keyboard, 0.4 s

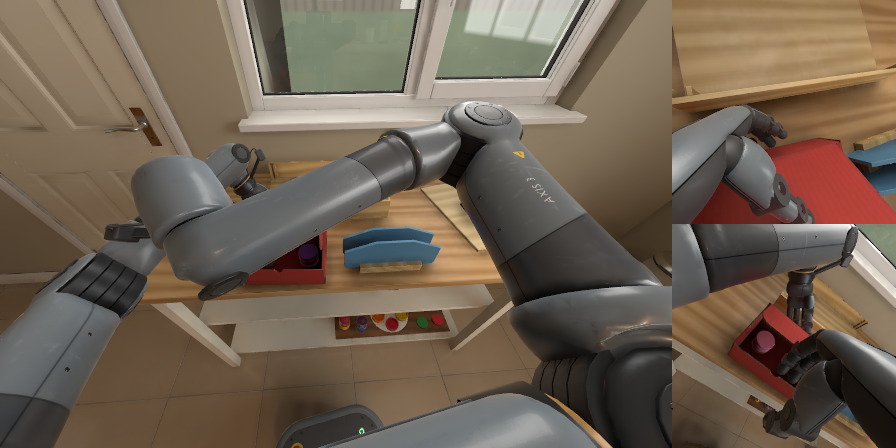R -168 352 242, 0 98 -17, -2 17 98, 48, tips 17 15 123, 26 79 125, 6 79 125, -15 79 121. L -142 460 469, 65 49 -58, -4 -75 -66, 89, tips 17 6 124, 28 -100 125, 6 -100 125, -17 -100 121. Base. Camera 566, 0 71 70, 100 0 0

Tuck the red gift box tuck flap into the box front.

R> a1 f1 x1 L> x1 thumb 0 2 0
